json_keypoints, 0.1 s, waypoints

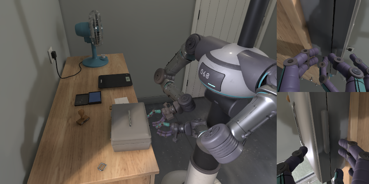R 263 -130 74, 82 -29 -49, -46 17 -87, 43, tips 0 -28 96, 8 27 97, -8 27 96. L 250 -86 51, 68 -65 -34, 25 -23 94, 13, tips 0 13 96, 8 -11 97, -8 -11 97. Camera 586 413 642, -36 -75 -55, -90 43 0
{"right": {"points": [164.3, -95.0, 133.2, 277.6, -134.8, 101.7, 248.1, -124.3, 46.5], "thumb": [0.0, -27.5, 95.9], "index": [7.6, 27.4, 96.6], "middle": [-7.6, 27.1, 96.5]}, "left": {"points": [168.2, -8.5, 91.8, 254.3, -89.7, 66.3, 246.2, -82.1, 35.6], "thumb": [0.0, 12.6, 96.2], "index": [7.6, -11.3, 96.5], "middle": [-7.6, -11.3, 96.5]}}

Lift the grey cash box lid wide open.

{"right": {"points": [164.1, -95.2, 132.1, 277.2, -134.9, 100.2, 247.8, -124.3, 45.3], "thumb": [0.0, -28.3, 95.5], "index": [7.6, 27.5, 97.1], "middle": [-7.6, 27.6, 96.6]}, "left": {"points": [168.3, -8.0, 91.3, 254.5, -89.3, 65.9, 246.3, -81.6, 35.0], "thumb": [0.0, 12.9, 95.6], "index": [7.6, -11.6, 96.6], "middle": [-7.6, -11.6, 96.6]}}
